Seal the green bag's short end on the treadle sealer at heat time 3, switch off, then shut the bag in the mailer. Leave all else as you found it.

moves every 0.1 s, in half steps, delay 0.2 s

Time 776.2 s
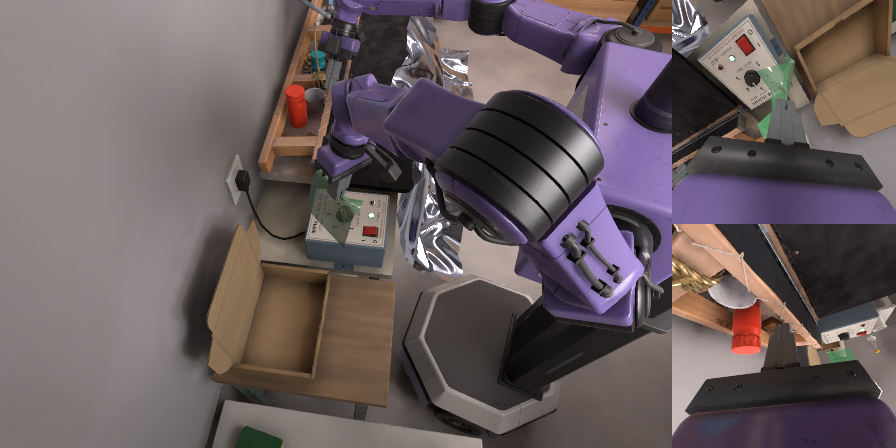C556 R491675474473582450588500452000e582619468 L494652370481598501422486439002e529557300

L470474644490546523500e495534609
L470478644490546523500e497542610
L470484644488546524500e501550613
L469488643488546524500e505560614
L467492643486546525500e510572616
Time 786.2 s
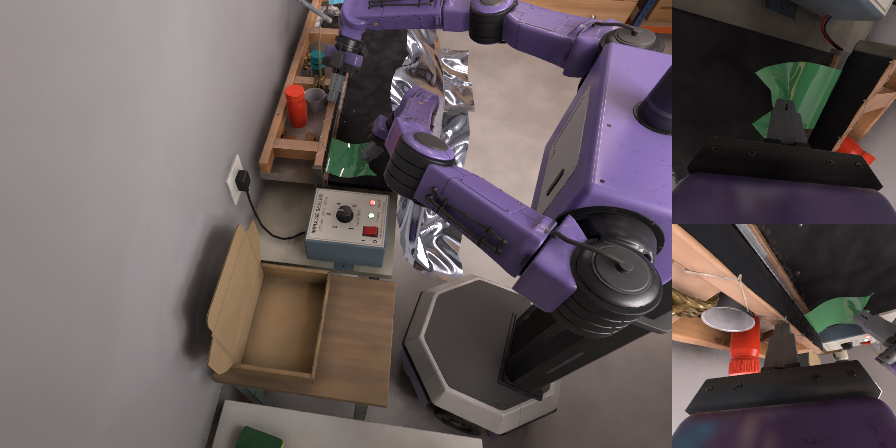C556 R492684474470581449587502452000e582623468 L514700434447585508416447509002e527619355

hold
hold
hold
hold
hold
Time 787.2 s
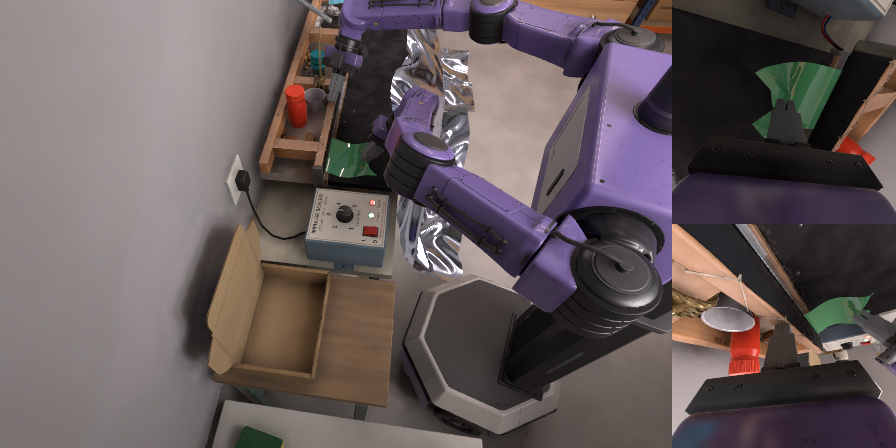C556 R492684474470581449587502452000e582623468 L514700434447585508416447509002e527619355

hold
hold
hold
hold
hold
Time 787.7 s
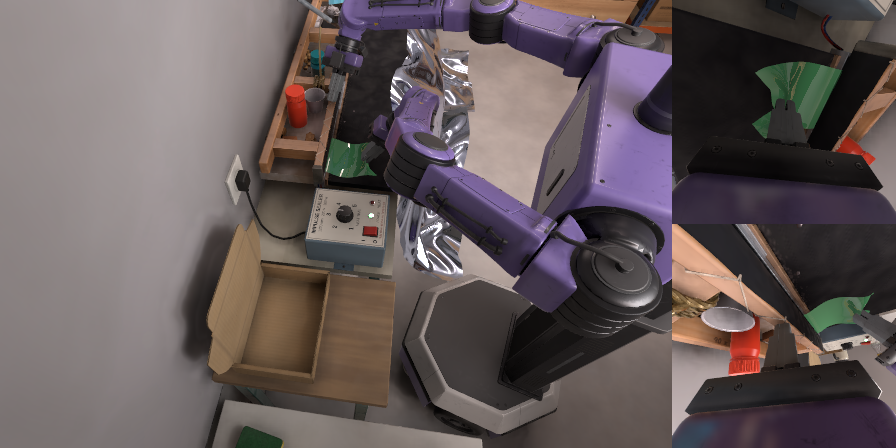C556 R492684474470581449587502452000e582623468 L514700434447585508416447509002e527619355

hold
hold
hold
hold
hold
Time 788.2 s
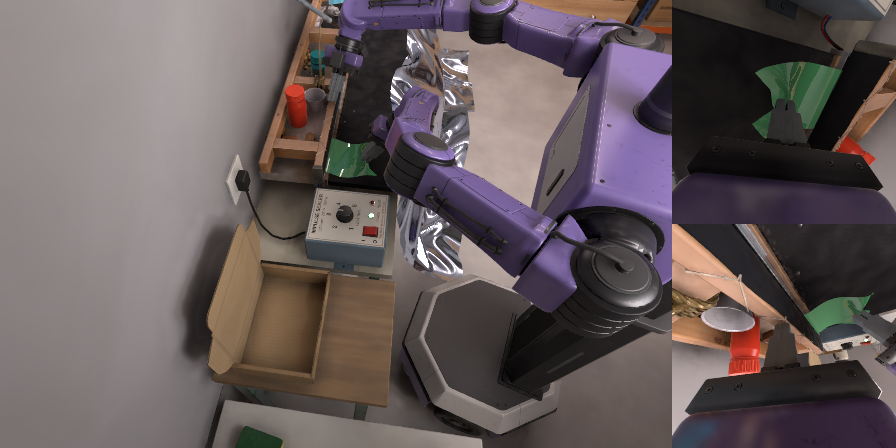C556 R492684474470581449587502452000e582623468 L514700434447585508416447509002e527619355

R504514499
R502490499
R499466498
R501448497502502495500 L503500501499500498500
R515444494504514494500e541466535 L526488496499500492500
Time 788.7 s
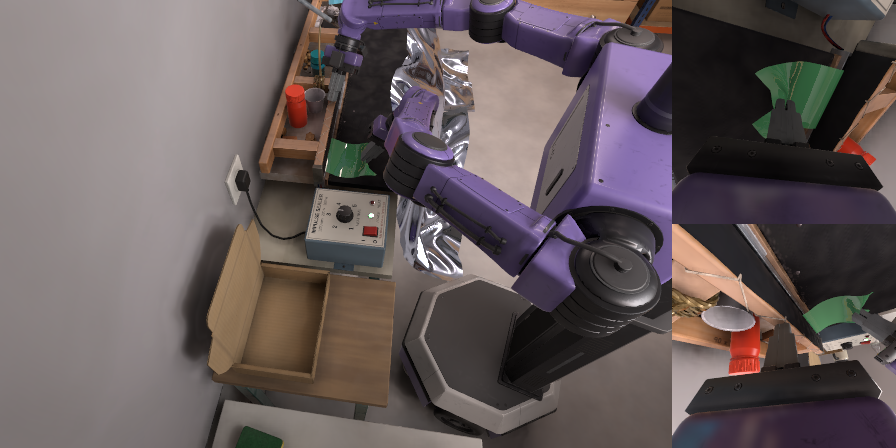C556 R492682474471581449588501452000e583621469 L514700434448585508416447509002e527619355

R530442489505526492500 L552472491498498484500
R540434487508538493500 L559442481500492477500e479460484
R549442481510544492500 L548414473503484473500
R550456474509548490500 L522392468506476472500
R546468469508548488500 L500380466506472472500e460432451
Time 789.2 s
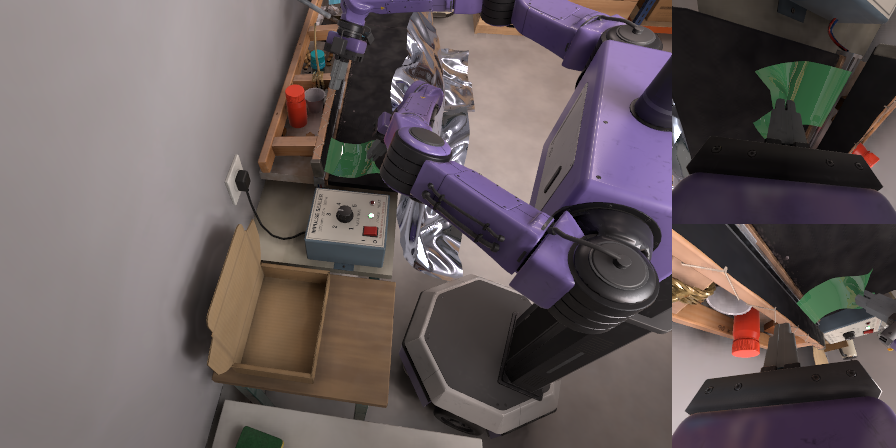C556 R495672473469584455582499442000e592615475 L519696433453588507412453508002e526616354

R543480462508548486500 L486374463509468473500e459434443
R539488457507548484500 L482374458509466473500e461436438
R537494451504548483500 L479382450510462475500e463438433
R534500448504548483500 L477394440510460477500e466438429
R530506445504548481500 L473414431509456479500e468444422
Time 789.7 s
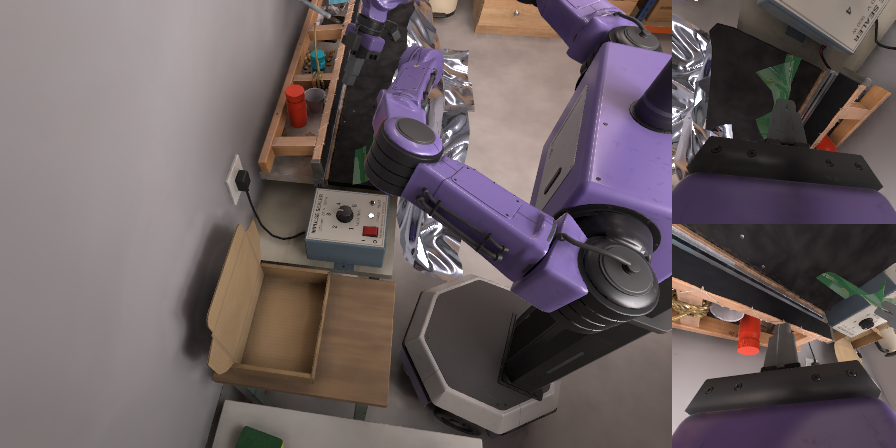C556 R503666468464589472559498419000e607607481 L520674427469595505405469490002e518603344

R527510442504546481500 L472430423508454482500e468454418
R526514439503546480500 L473450414507454484500e471460413
R525516437503546480500 L474462409508454486500e472470410
R524516435502548478500 L472474406506452487500
R524516435502548478500 L473482401506452489500
